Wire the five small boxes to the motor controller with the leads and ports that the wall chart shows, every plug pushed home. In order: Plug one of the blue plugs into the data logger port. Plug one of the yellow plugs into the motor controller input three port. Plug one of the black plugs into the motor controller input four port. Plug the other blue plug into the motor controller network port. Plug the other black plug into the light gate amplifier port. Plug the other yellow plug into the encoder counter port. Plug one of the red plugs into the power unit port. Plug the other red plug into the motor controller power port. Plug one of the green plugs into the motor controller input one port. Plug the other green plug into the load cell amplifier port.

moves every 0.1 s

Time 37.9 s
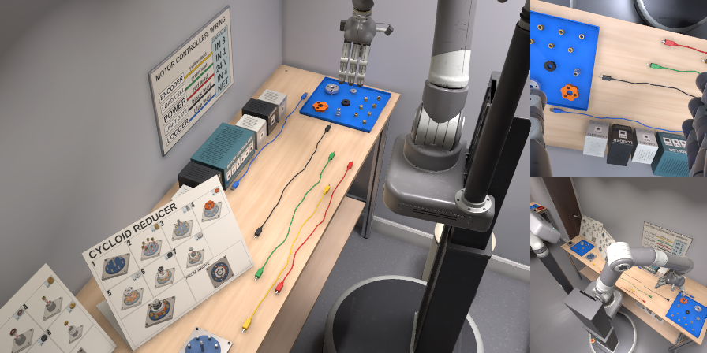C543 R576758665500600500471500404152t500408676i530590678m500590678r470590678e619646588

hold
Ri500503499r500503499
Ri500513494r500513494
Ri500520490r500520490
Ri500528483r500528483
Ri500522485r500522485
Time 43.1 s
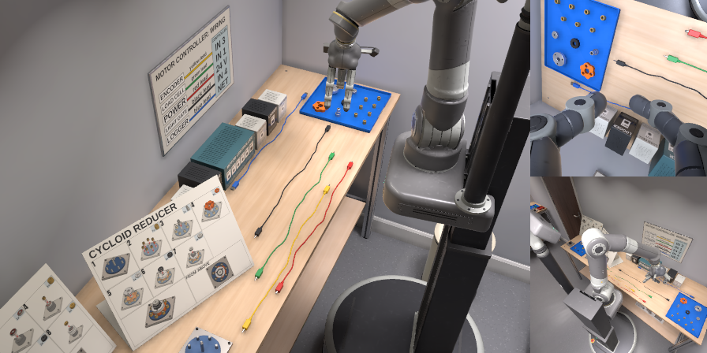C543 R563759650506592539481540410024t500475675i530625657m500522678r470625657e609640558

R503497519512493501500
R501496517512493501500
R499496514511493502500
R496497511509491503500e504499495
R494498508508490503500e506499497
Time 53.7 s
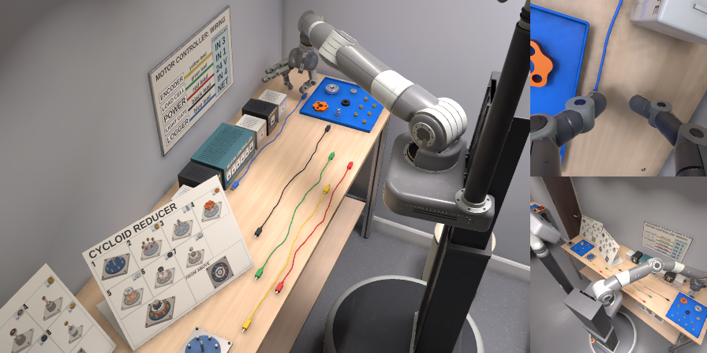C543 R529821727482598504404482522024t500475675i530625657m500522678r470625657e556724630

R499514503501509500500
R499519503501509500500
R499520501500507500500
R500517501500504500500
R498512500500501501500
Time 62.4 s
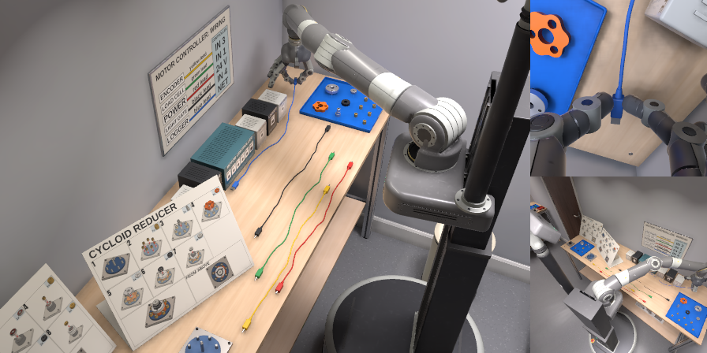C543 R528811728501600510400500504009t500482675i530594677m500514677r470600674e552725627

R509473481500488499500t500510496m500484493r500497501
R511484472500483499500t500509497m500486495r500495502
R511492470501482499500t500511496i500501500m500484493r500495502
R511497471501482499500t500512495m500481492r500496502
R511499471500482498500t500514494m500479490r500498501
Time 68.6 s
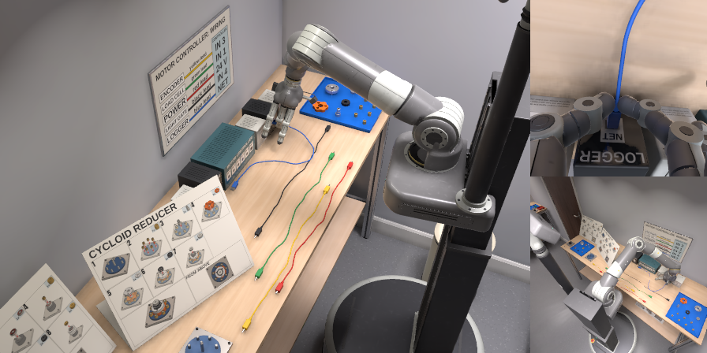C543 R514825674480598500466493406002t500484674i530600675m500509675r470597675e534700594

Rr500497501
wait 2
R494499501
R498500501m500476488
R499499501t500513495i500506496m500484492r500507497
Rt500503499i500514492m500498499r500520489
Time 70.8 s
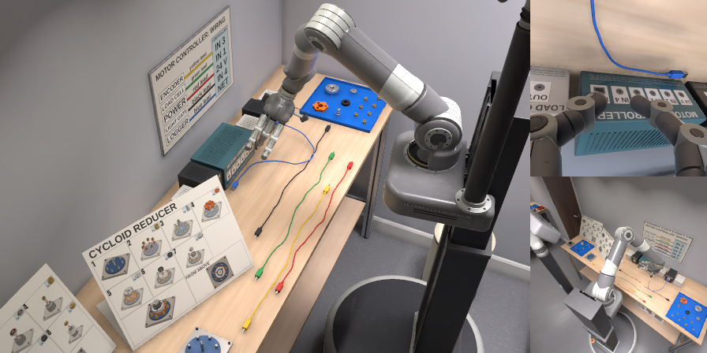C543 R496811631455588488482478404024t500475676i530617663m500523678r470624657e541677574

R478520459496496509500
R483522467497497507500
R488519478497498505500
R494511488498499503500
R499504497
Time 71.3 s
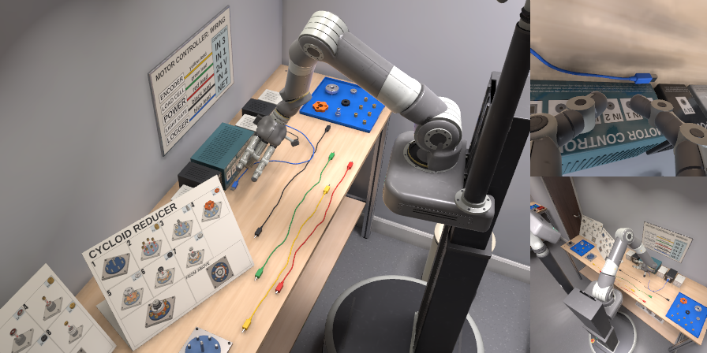C543 R487820616446582481489471405024t500475676i530619662m500523678r470624657e537682574

hold
hold
R498509506
R496518511
R495520510
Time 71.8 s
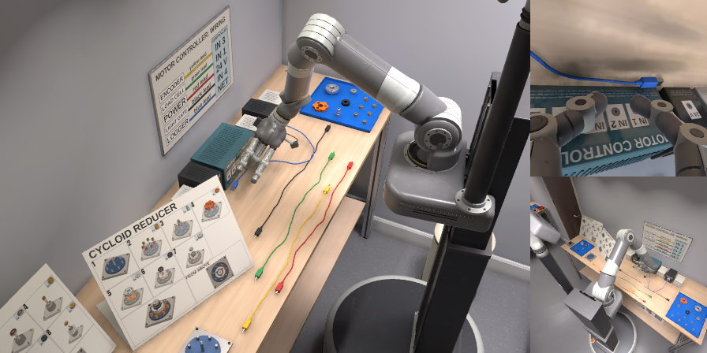C543 R486824618446582481489471405024t500475676i530619662m500523678r470624657e536686577

R496517506
R498514502e493514503
R500512502e494512502
R508507505e498506505
R519504506t500498501
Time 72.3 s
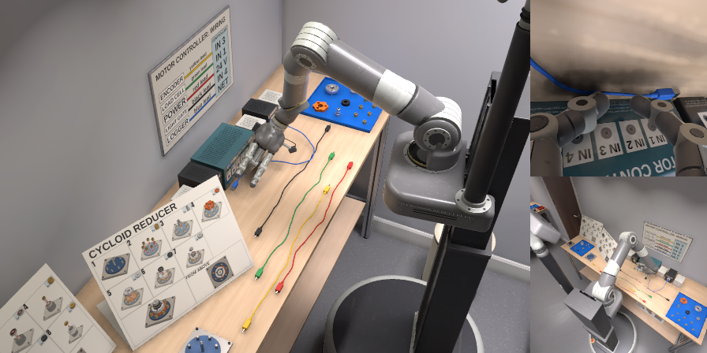C543 R486831620446582481490471405021t500478674i530619662m500523678r470624657e533692580

R527503509500500500500
R529502511t500495502
R529502513t500493503
R530502515
R530502516t500492503
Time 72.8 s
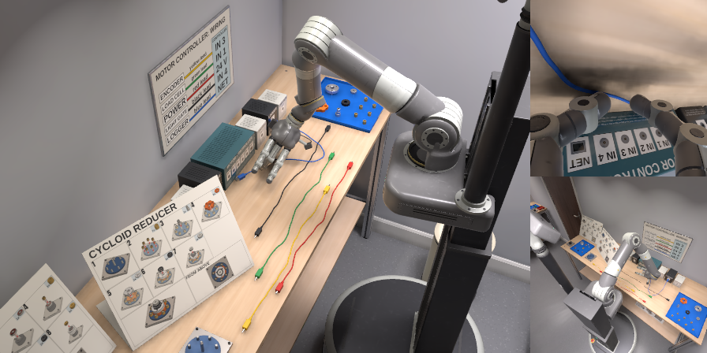C543 R500831626445582481491472405020t500479675i530619662m500523678r470624657e536691587

R530502518t500491503
R530502520t500491503
R530503522t500490503e506506519
R530503523e506507519
R530502523t500489503e507507520
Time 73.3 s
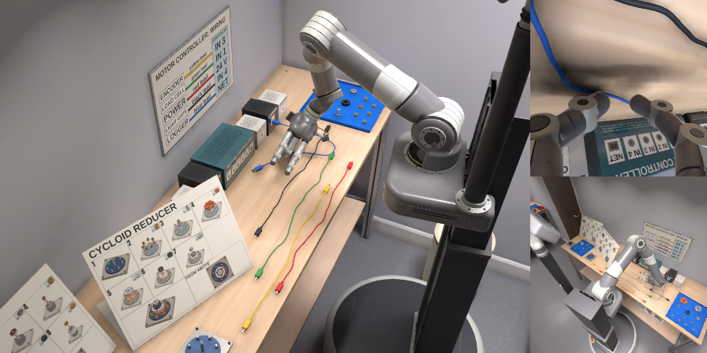C543 R515831636445582481491472405021t500478675i530619662m500523678r470624657e540692596

R530502523
R530503522t500489503
R527503520
R522501516t500489502
R513491510
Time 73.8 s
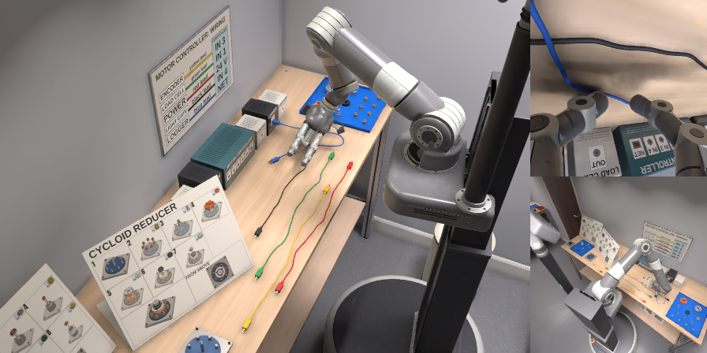C543 R529830647445582481491472405023t500476676i530619662m500523678r470624657e545694606

R505481502500500498500t500489502
R500473490503496496500t500498500
R499472480507494493500t500506499
R499477480507494493500t500508498e492478457
R499484484505494494500
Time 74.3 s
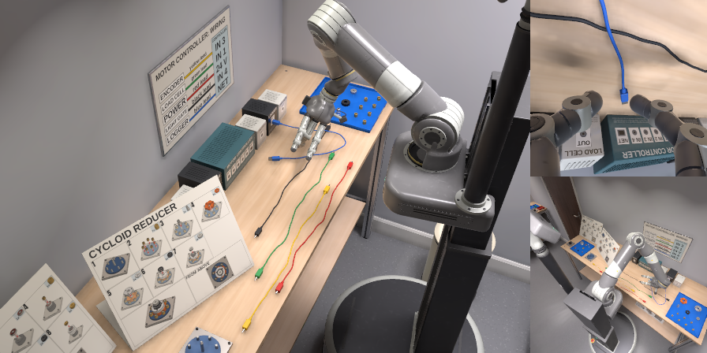C543 R530818641453587484495480402028t500471677i530619662m500523678r470624657e544683592

R500493492
R500498497501499499500
Rt500501500
hold
R499499498500499500500
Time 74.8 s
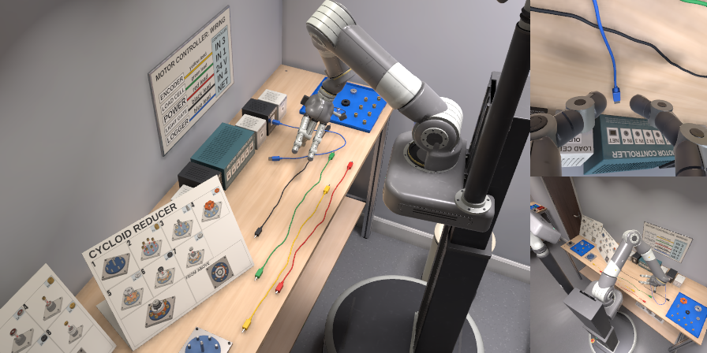C543 R530816639456589485498482402024t500475676i530619662m500523678r470624657e543680587

R497494487500496499500
R494489474501493498500
R491487461502490497500
R488488452502488496500
R487492449502487496500e501485454
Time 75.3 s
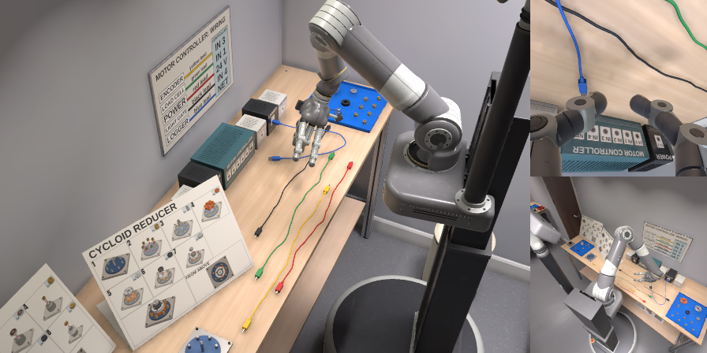C543 R526811623462591481512485402024t500475676i530619662m500523678r470624657e544673572

R488496448502487496500e502489455
R488499447502487496500e505490458
R488500447502487497500e507491459
R487500448503487497500
R487501448503488497500
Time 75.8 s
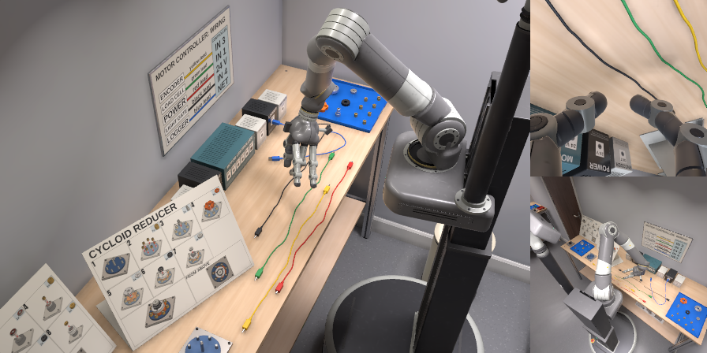C543 R519810594474594478534488407024t500475676i530619662m500523678r470624657e547668548

R487500447502488497500
R488500447502487497500
R488500448502487497500e513498464
R488500448503488497500e513500464
R488500448503488497500e514500467
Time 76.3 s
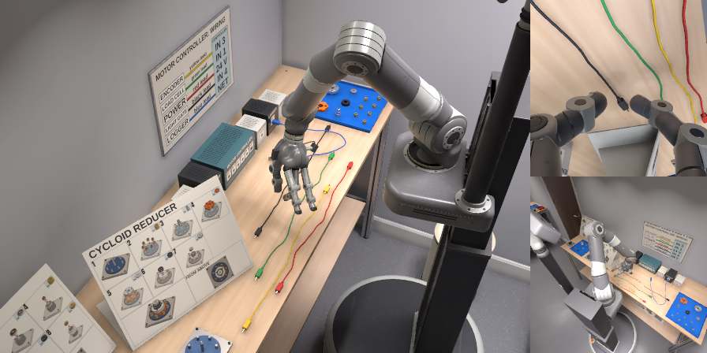C543 R512810565484596479555490417024t500475676i530619662m500523678r470624657e554665528

R488500447503487498500
R487501448503487498500
R487500447503488498500
R488500447503488499500
R488500447504487500500e515507470
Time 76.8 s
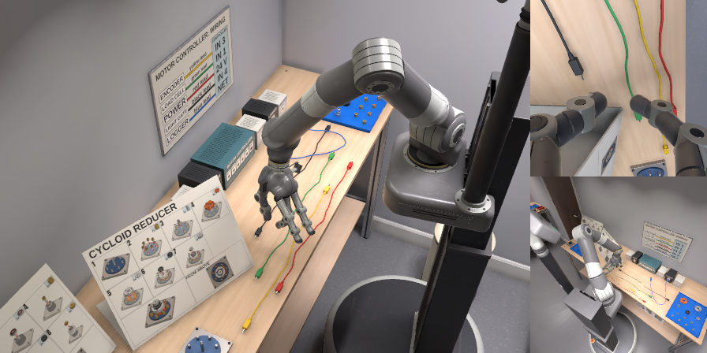C543 R506810536493598482573493432024t500475676i530619662m500523678r470624657e562667512

R488500447504487500500e514510469
R488500447504487499500e512511472
R488500448503488499500e511512475
R488500448503488499500
R489500447504487499500
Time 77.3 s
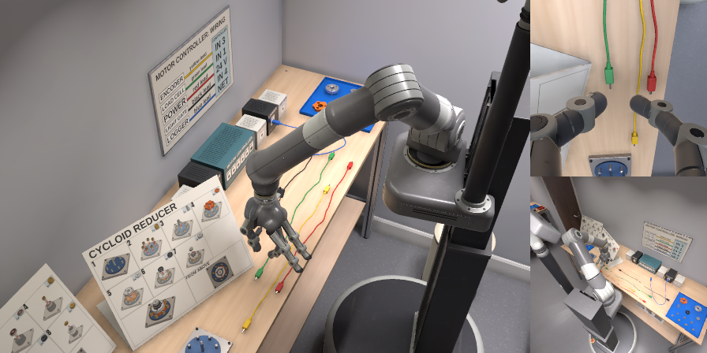C543 R499810507498599489587496451024t500475676i530619662m500523678r470624657e569673497

R488501447504487500500
R488505448503487500500
R489509449503487500500
R489516451504487500500
R490522454504487501500
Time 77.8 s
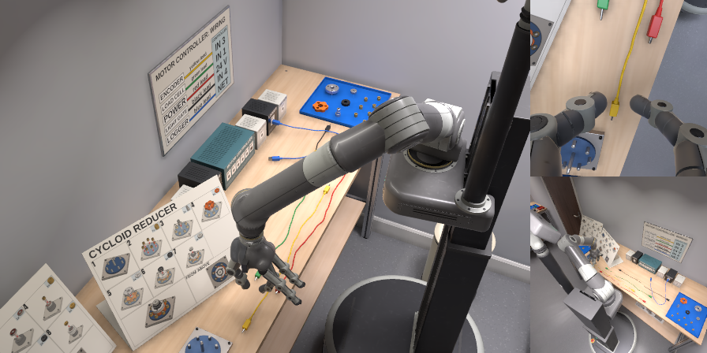C543 R492815479502600497597498474024t500475676i530619662m500523678r470624657e570686484

R492522464503489501500
R495519476502492501500
R498511489
R500503497
hold
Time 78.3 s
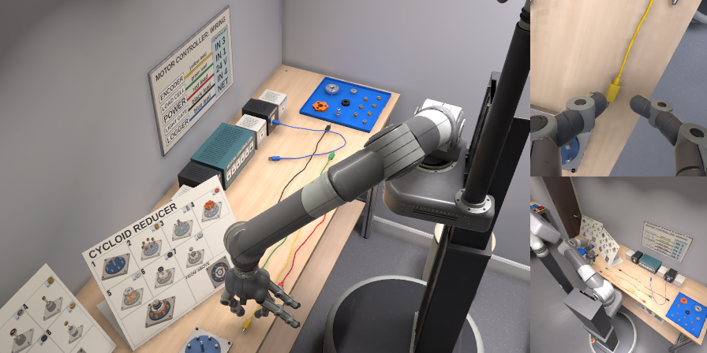C543 R490823467501600501599499486024t500475676i530619662m500523678r470624657e569696479

hold
hold
hold
R498512500
R497523500499499501500
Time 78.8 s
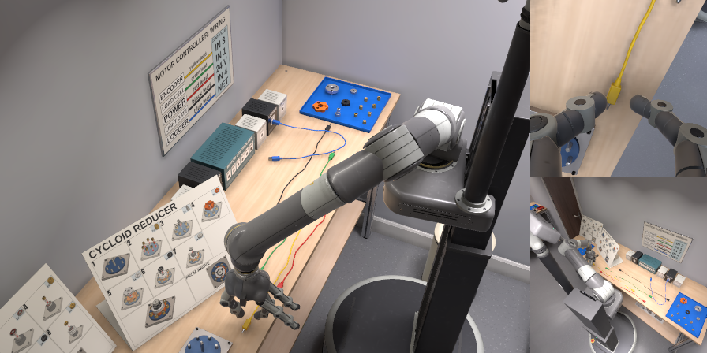C543 R489826467500600501599500486024t500475676i530619662m500523678r470624657e568697479

R498525500
R500520500
R501511501
hold
Rt500504500m500495500
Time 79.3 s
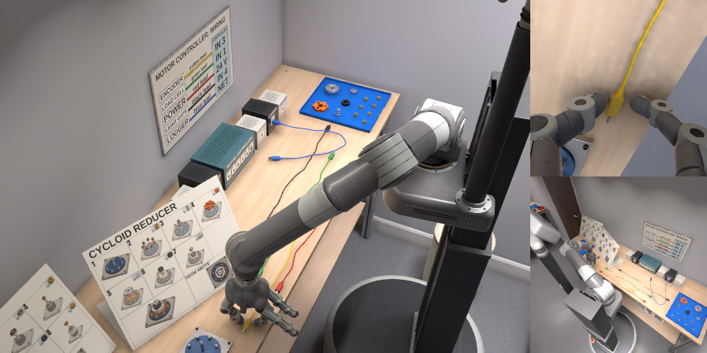C543 R489832467500600500599500487024t500475675i530619662m500522678r470624657e566702478

hold
hold
Rt500504500m500495500
Rt500504500m500496500
Rt500505500m500496500
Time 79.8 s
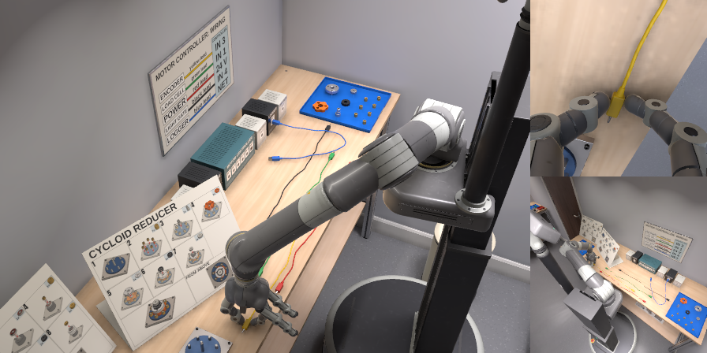C543 R488832467499600500599501487014t500478676i530619662m500516678r470624657e566702478

Rm500495500
Rt500501500m500499500
Rt500507497i500504497m500489495r500497503
Rt500514494i500501500m500480490r500495505
Rt500518492i500496503m500474487r500493506
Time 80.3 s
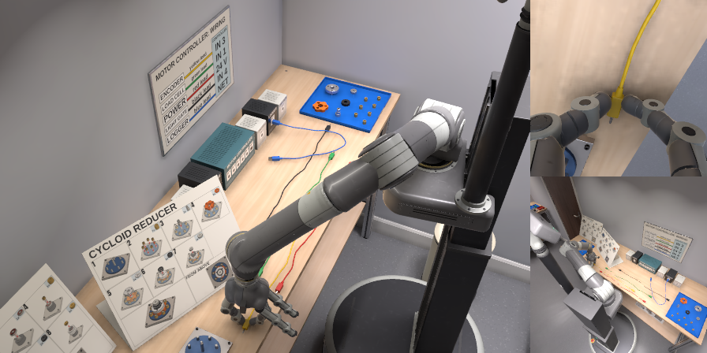C543 R488833467499600500599501487009t500480675i530620661m500513677r470622660e566702478

Ri500492507m500476489r500492506
Ri500492506r500492506
Ri500495504r500492506
Ri500495503r500492505
Rr500492505
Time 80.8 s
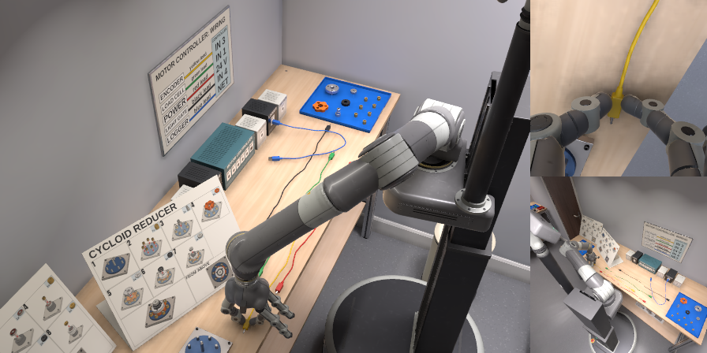C543 R488833467499600500599501487008t500481675i530610669m500512677r470610668e566702478

Ri500498501r500492505
R502495501500501499500r500492505
R502483502r500492504
R500468507500504499500
R501458515500509499500
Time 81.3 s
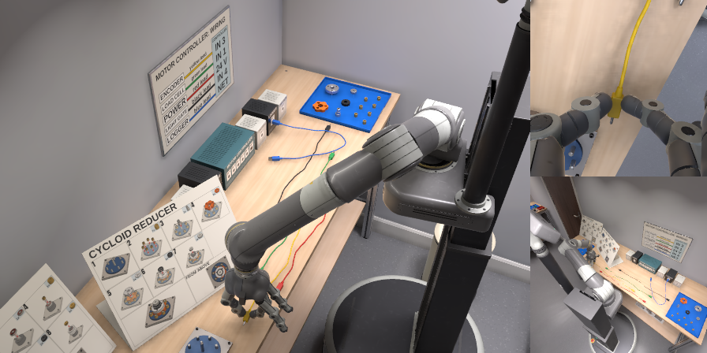C543 R489825468500600500599500484008t500481675i530603674m500513677r470598675e568697479

R503454521499513499500r500496501
R503454524499515499500
R503460531500516499500
R504468539500516499500
R505478546500516499500
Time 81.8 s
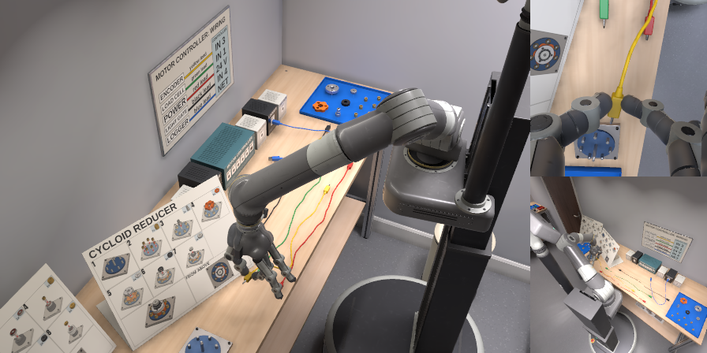C543 R491802486500600498589499454008t500481675i530603674m500513677r470594676e574680487

R505489551500516499500
R505496552500515500500
R505499552500514500500
R506500552500514499500
R506500553500514499500e491496511
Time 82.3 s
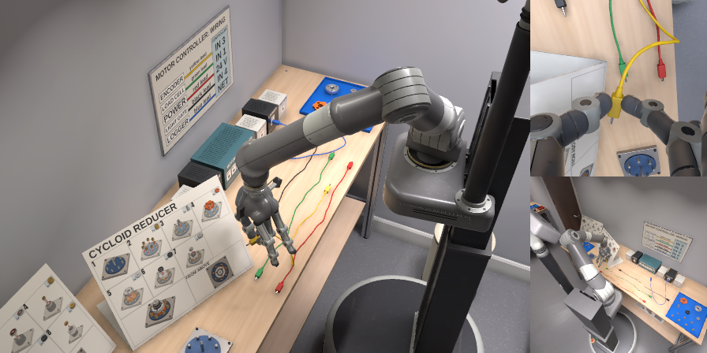C543 R494800515500600497572498431008t500481675i530603674m500513677r470594676e572672495

R505500552500514500500
R506500552500514500500
R506500553500514500500
R505500553500514500500
R505500552500514500500
